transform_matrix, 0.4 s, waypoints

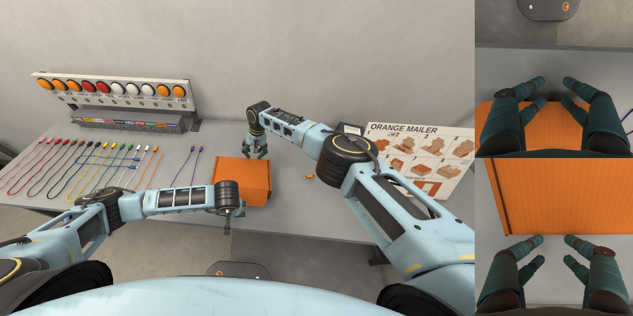R 585 -42 88, 0 0 -100, 2 100 0, 30, tips 18 -23 131, 19 23 131, -19 23 131, -19 -23 131. L 338 42 39, 17 -1 -98, 2 100 0, 25, tips 19 21 131, 19 -21 131, -19 -20 131, -19 20 131. Base. Head 4 53. Camera 127 5 654, 60 4 -80, 6 -100 0
right matrix: -1.000 0.017 0.001 0.585 0.017 1.000 -0.005 -0.042 -0.001 -0.005 -1.000 0.088; gripper: 0.030; thumb: 0.018 -0.023 0.131; index: 0.019 0.023 0.131; middle: -0.019 0.023 0.131; ring: -0.019 -0.023 0.131
left matrix: -0.985 0.017 0.172 0.338 0.016 1.000 -0.007 0.042 -0.173 -0.004 -0.985 0.039; gripper: 0.025; thumb: 0.019 0.021 0.131; index: 0.019 -0.021 0.131; middle: -0.019 -0.020 0.131; ring: -0.019 0.020 0.131
base: 0.000 0.000 0.000
head: 0.063 0.923

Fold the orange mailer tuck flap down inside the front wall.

right matrix: -1.000 0.016 0.001 0.585 0.016 1.000 -0.005 -0.041 -0.001 -0.005 -1.000 0.086; thumb: 0.019 -0.024 0.131
left matrix: -0.989 0.019 0.149 0.356 0.018 1.000 -0.005 0.042 -0.150 -0.002 -0.989 0.076; gripper: 0.026; middle: -0.019 -0.021 0.131; ring: -0.019 0.021 0.131
head: 0.064 0.924
